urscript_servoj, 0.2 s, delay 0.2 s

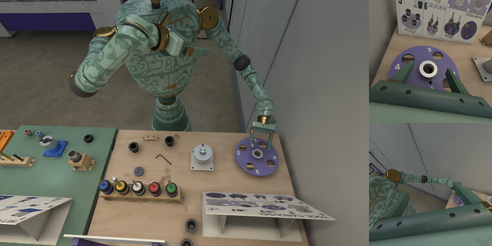R joints 96 26 -52 91 -78 88 -51, 400 18 629, -22 87 -44, 97 22 -4, 110. L joints 31 36 -30 63 -100 41 -68, 602 306 87, 67 -49 -56, -58 -81 1, 80. Torso joints 423. Base. Camera 921 -215 971, -56 20 -81, 38 93 -3
servoj([1.6794, 0.4483, -0.9005, 1.5856, -1.3604, 1.5294, -0.8987]) # right
rq_move(0) # right
servoj([0.5391, 0.6328, -0.5313, 1.1047, -1.7498, 0.7163, -1.1900]) # left
rq_move(70) # left
set_torso([0.423])
set_base([0.000, 0.000, 0.0000])

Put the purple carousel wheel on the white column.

servoj([1.6797, 0.4484, -0.9003, 1.5868, -1.3605, 1.5288, -0.8974]) # right
servoj([0.6033, 0.5201, -0.5196, 0.8775, -1.6671, 0.7295, -1.4161]) # left
set_base([0.000, 0.000, 0.0004])
